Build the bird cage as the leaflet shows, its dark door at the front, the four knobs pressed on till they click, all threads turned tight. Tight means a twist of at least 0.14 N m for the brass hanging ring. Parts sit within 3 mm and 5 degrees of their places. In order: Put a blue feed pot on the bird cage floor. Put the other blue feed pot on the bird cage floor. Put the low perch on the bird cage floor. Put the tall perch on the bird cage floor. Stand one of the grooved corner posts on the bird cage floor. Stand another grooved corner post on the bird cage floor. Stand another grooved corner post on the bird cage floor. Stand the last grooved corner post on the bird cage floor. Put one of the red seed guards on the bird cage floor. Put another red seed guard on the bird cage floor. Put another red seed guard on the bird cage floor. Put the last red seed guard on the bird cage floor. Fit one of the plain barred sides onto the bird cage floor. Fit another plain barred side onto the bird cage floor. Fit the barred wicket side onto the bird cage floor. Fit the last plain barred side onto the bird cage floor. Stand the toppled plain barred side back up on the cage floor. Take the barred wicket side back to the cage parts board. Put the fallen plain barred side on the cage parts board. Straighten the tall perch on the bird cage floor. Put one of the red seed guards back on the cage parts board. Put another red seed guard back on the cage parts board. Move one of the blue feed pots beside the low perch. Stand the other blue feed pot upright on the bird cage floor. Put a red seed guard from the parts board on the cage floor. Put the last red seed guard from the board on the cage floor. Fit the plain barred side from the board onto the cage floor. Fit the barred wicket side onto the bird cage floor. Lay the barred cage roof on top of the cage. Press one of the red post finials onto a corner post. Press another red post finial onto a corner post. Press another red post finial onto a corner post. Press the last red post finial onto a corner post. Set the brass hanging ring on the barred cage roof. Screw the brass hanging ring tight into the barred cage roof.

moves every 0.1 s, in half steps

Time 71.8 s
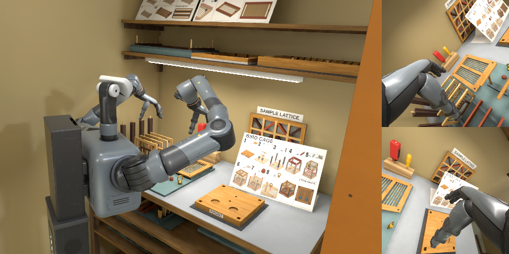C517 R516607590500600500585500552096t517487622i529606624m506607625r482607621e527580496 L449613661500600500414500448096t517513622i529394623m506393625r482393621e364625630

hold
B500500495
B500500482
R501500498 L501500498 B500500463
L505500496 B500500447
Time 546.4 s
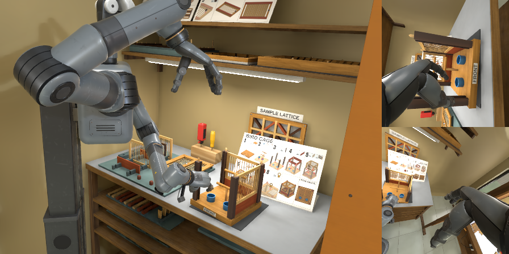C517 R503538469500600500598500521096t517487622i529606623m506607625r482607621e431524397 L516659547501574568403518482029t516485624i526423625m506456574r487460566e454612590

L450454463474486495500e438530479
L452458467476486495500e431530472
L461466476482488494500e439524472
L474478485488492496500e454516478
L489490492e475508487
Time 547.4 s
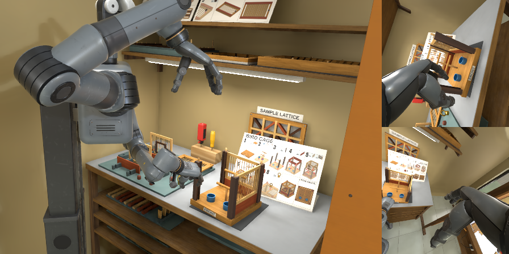C517 R503538469500600500598500521096t517487622i529606623m506607625r482607621e431524397 L506650539499585552407518469029t516485624i526423625m506456574r487460566e437619583

hold
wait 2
Lt500503500i500496501m500500504
Lt500511501i501489502m500498521
Lt500521500i502479500m500477542
Lt501523498i502479498m500445543
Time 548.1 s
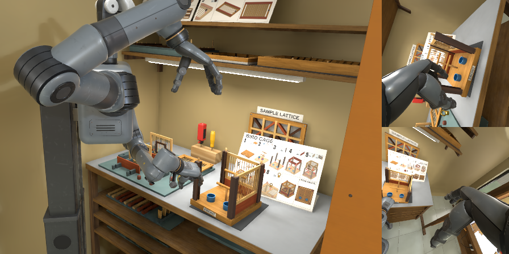C517 R503538469500600500598500521096t517487622i529606623m506607625r482607621e431524397 L506650539499585552407518469048t516496625i527411627m506453598r487460566e437619584

Lt501517497m500446527
Li501491498m500464509
Lm500482500
hold
L500496500t500498501i499507501m500501499
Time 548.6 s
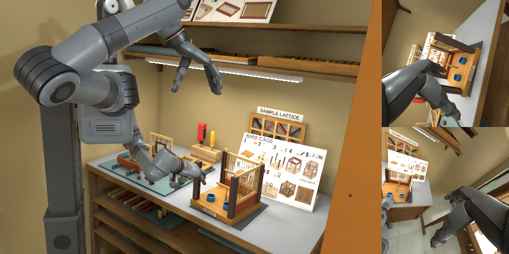C517 R503538469500600500598500521096t517487622i529606623m506607625r482607621e431524397 L506650539499585552407518469096t517513622i529394623m506395625r487460566e437619584

L500478500t500492502i499513502m500510500e492504491
L500456503t500489502i499515501m500512500e486506485
L501434508t500487501i499512500m500512500e493502490
L504418518500502500500i499510500m500511500e492502491
L507418540500506497500i499511500m500512500e477504501
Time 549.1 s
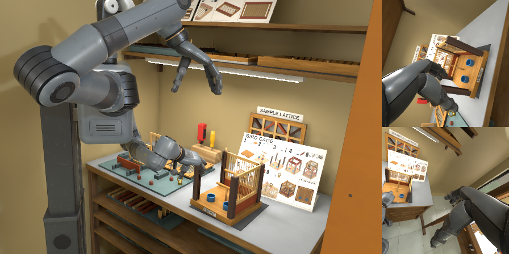C517 R503538469500600500598500521096t517487622i529606623m506607625r482607621e431524397 L506636541499585552406518469070t517498625i527413625m506410625r487460566e435619581

L512428564498508496500t499495499i499511500m500512500e457504508
L515446584496508495500t499491500i499511500m500512500e437502511
L516468596498508493500t500490500i499512500m500512500e435498527
L516490602498510493500t500491500i499513500m500513500e445490554
L518502603496510495500t500491500i499507500m500511500e448480571
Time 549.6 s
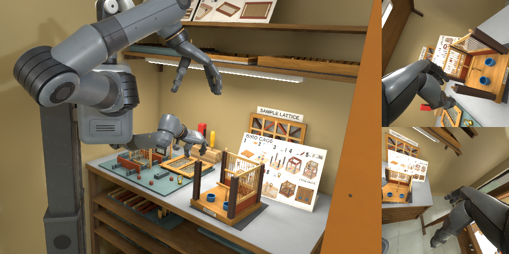C517 R503538469500600500598500521096t517487622i529606623m506607625r482607621e431524397 L511624564507587549405521476040t517487624i525431625m506429625r487460566e420619588

L515510604495508494500t500490500i500505500m500506500e446472572
L511516603495506494500t500489500m500503500e444468568
L508520600495504494500t500491500e444466558
L505522601495502494500t501492498i500505498m500505498r500500499e444462548
L499522602492498494500t500497499i500500499m500500499r500500501e446462539
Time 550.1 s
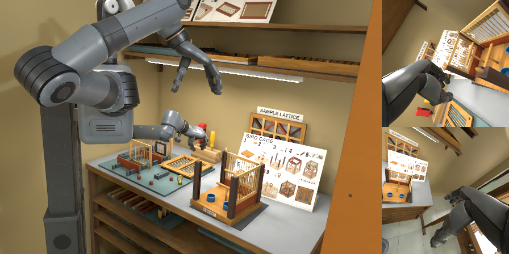C517 R503538470500600500598500521096t517487622i529606623m506607625r482607621e431524397 L514629592513589543405524480020t517473624i525437625m506437625r487460566e406610605

L491522603492492494500t500497500i500499500m500499500e447464531
L482520601489488494500m500498501r500500501
L473518600488482496500
L461514596488478496500
L455510591488474496500
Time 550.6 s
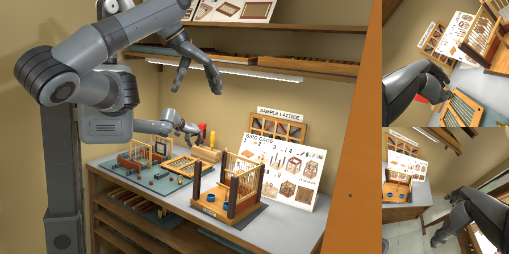C517 R503538470500600500598500521096t517487622i529606623m506607625r482607621e431524397 L508634619512593535410525465018t517470624i525436625m506436625r487460567e392602609

L449506589488472496500e456478495
L444502585487472498500
L440498585487474500500
L436496582487476500500
L432496579487478500500
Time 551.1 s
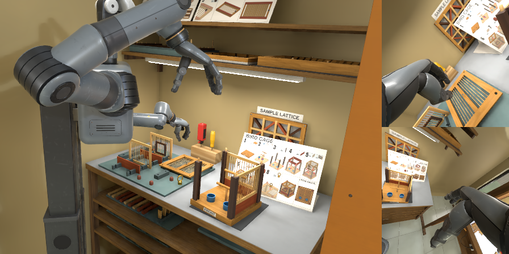C517 R503538470500600500598500521096t517487622i529606623m506607625r482607621e431524397 L492635643506597524422520441018t517470624i525436625m506436625r487460567e380596607

L427496575487480500500e458466493
L425496571488484499500
L423498570487486500500
L422506569487486500500
L425518564489488502500
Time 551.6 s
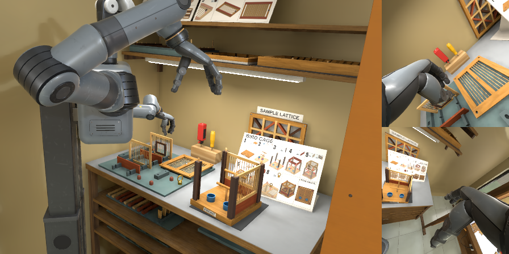C517 R503538469500600500598500521096t517487622i529606623m506607625r482607621e431524397 L471635663503599512432511427018t517470624i525436625m506436625r487460567e369586605

L429538559490490500500
L436556552492490501500
L450574540494492501500
L466588529496496499500
L480592517497498500500e518526496
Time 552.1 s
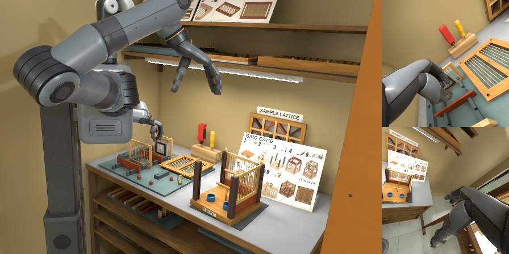C517 R503538469500600500598500521096t517487622i529606623m506607625r482607621e431524397 L455652675502600504438505422018t517470624i525436625m506436625r487460567e368587602

L491582508499498502500
L495562504
L497542500
L501520498
hold
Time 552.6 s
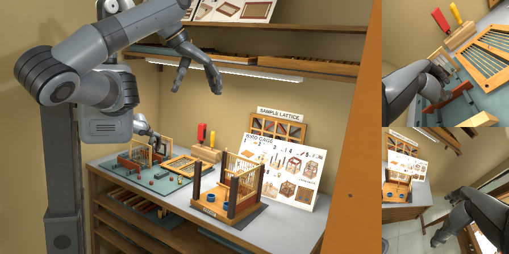C517 R503538469500600500598500521096t517487622i529606623m506607625r482607621e431524397 L454667676502600504438504422018t517470624i525436625m506436625r487460567e372592601

hold
hold
hold
L500518500
L500536500500500497500
L500540500
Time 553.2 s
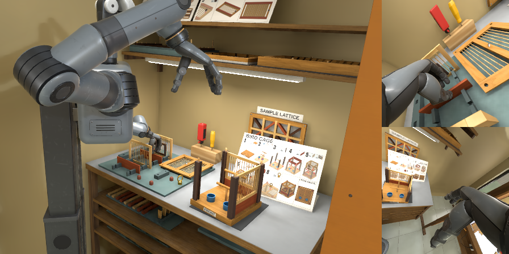C517 R503538469500600500598500521096t517487622i529606623m506607625r482607621e431524397 L454671676502600504438504421018t517470624i525436625m506436625r487460567e373594600

L500532500500500500500
L500518500
hold
hold
hold
hold
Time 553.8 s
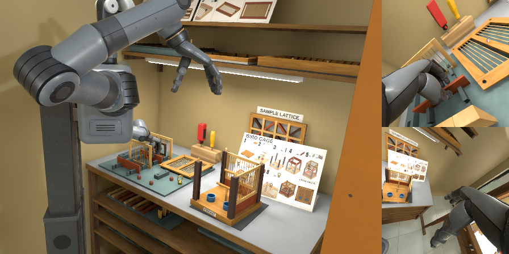C517 R503538469500600500598500521096t517487622i529606623m506607625r482607621e431524397 L454675676502600504438504421018t517470624i525436625m506436625r487460567e375596600

Lt500496500i500503500m500503500
Lt500494500i499505500m500505500
Li499506500m500505500
Lt500495500i499506500m500505500
Lt500495500i499506500m500505500
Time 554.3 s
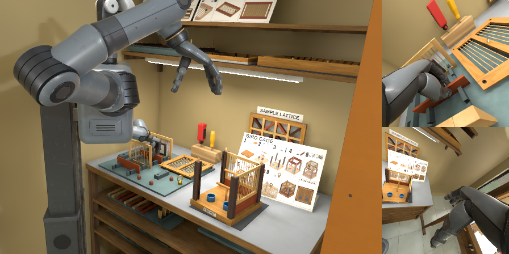C517 R503538469500600500598500521096t517487622i529606623m506607625r482607621e431524397 L454675676502600504438504421005t517464624i524443625m506442625r487460567e375596600

Lt500495500i499506500m500506500
Lt500494498i500504498m500503498
Lt502481492i499510495m500508495r500500497
Lt504470485i499515493m500513492
Lt505467483i499517492m500515491r500500497
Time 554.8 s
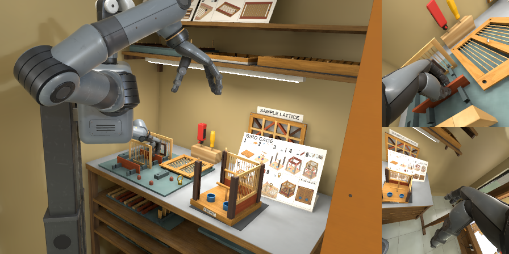C517 R503538470500600500598500521096t517487622i529606623m506607625r482607621e431524397 L454675676502600504438504421001t517462623i524444625m506444624r487460564e375596600

Lt505468484r500500497
Lt505469485r500500497
Lm500515492r500500497
Lr500500497
hold
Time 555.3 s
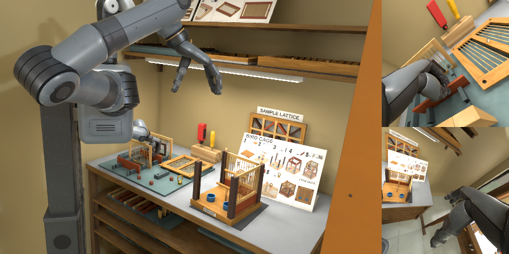C517 R503538470500600500598500521096t517487622i529606623m506607625r482607621e431524397 L454675676502600504438504422001t517462623i524445625m506444624r487460560e375596600

Lr500499497
hold
hold
Lr500499499
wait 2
L498498499t506469485r500503502
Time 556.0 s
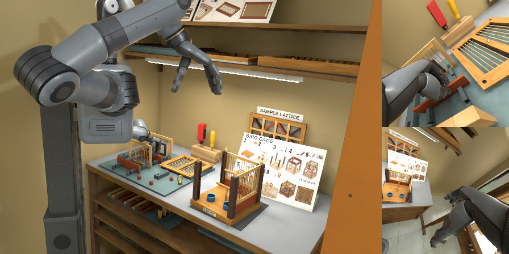C517 R503538470500600500598500521096t517487622i529606623m506607625r482607621e431524397 L454675676502600504438504422001t517462623i524445625m506444624r487458557e375596600

hold
Lr500503502
Lr500502501
hold
hold
hold
L501500498
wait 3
L500480500
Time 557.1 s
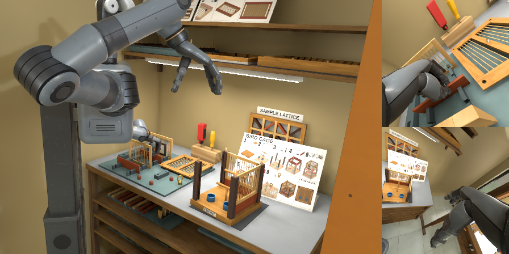C517 R503538470500600500598500521096t517487622i529606623m506607625r482607621e431524397 L454675676502600504438504422001t517462623i524445625m506444624r487462560e375596600

L501458498500502500500
L508444486500508500500
L520440473500516500500
L533444459500526500500
L542452447501532498500
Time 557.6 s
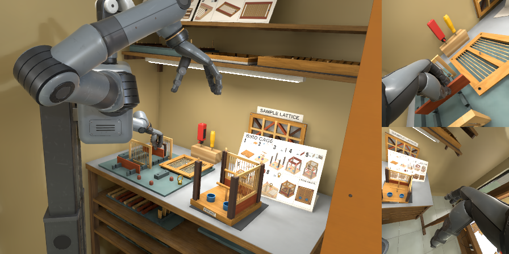C517 R503538469500600500598500521096t517487622i529606623m506607625r482607621e431524397 L458661671503600504429505429001t517462623i524444625m506445624r487462560e369588603

L548462439501536498500
L551466438500538500500
L551468441498538499500
L550468440498538499500
L551468438498538499500e513450550
